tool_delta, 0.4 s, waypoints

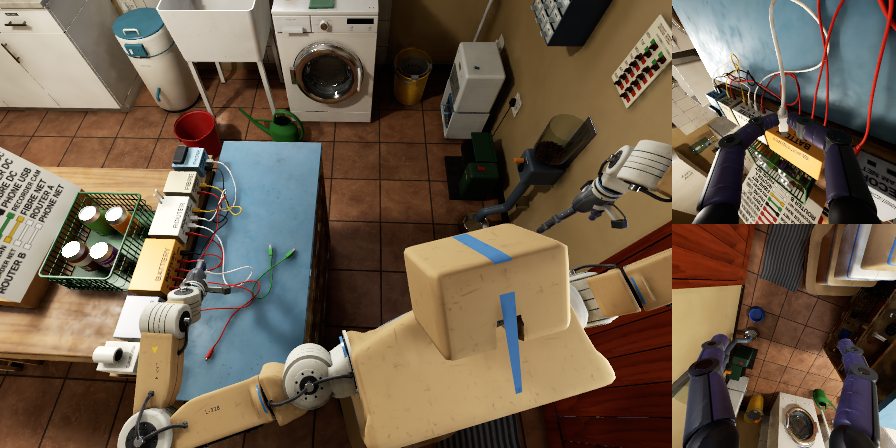R 577 811 435, 0 100 0, -97 0 -24, 126, tips 0 -74 146, 0 74 147. L -408 927 351, -22 76 61, -10 61 -79, 6, tips 0 10 145, 0 -12 145. Base. Camera 1077, -3 88 48, 100 3 0

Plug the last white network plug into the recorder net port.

R501500500500500500500 L462613490542501474494t500484491i500526486 B500500500
